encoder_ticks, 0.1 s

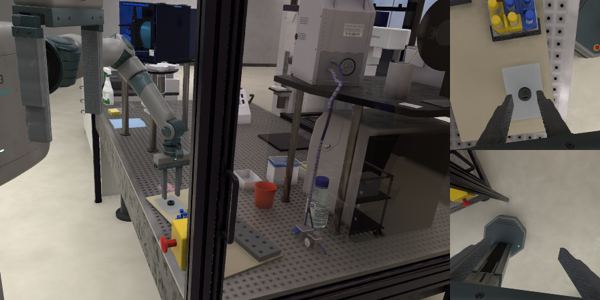R joints 126 50 -81 130 -48 101 -93, 359 -219 1446, 0 0 -100, 0 -100 0, 128. L joints 75 95 -124 108 72 -43 -27, 281 620 916, 0 0 -100, -74 -67 0, 44. Torso joints 926. Base. Camera 623 -692 1597, -11 93 -34, 99 14 7
3478,2613,1126,3532,1499,3194,988,128,2905,3129,634,3279,2862,1553,1739,44,926,0,0,2048

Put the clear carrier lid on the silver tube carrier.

3478,2612,1126,3531,1499,3194,987,128,2893,3107,618,3260,2857,1583,1751,44,926,0,0,2048
